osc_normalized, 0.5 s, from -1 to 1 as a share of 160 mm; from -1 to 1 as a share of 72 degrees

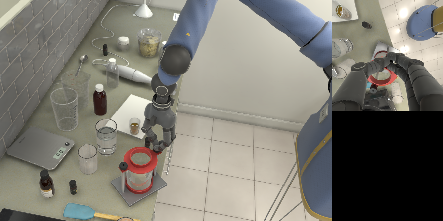R 672 17 1091, 1 0 -100, -93 37 0, 0, tips 0 -5 174, 15 7 177, -15 8 176. Base. Camera 559 893 2022, 8 -75 -66, -98 -18 8

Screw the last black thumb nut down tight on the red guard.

[-0.007, -0.007, -0.002, 0.000, 0.004, -0.732, 1.00, 0.000, 0.000, 0.000, 0.000, 0.000, 0.000, 0.000, 0.000, 0.000, 0.000, 0.000, 0.000]
